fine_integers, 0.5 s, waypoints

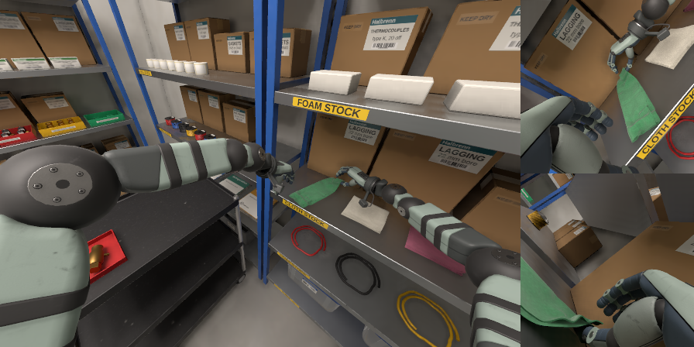R 716 -383 999, 63 26 -73, 66 32 68, 25, tips 12 21 105, 17 58 105, 4 58 105, -11 58 102. L 571 -105 1091, 12 -13 -98, -65 74 -17, 52, tips 12 -7 104, 17 -72 105, 4 -72 105, -11 -72 102. Head -3 36. Camera 143 -7 1455, 81 -4 -58, -5 -100 0
71618,-38322,99869,13913,21858,8378,2459,1244,2085,10465,1749,5788,10512,352,5820,10511,-1087,5814,10239,57128,-10462,109145,-10892,28671,-2500,5233,1244,-671,10437,1732,-7155,10529,359,-7173,10517,-1082,-7250,10190,-515,6197

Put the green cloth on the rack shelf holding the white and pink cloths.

66283,-38502,103524,14620,21482,8098,4332,1243,1162,10465,1752,6790,10515,350,6775,10514,-1090,6822,10243,57178,-10439,109122,-10894,28668,-2503,5245,1256,-679,10413,1727,-7174,10528,363,-7194,10520,-1078,-7270,10190,-506,6198
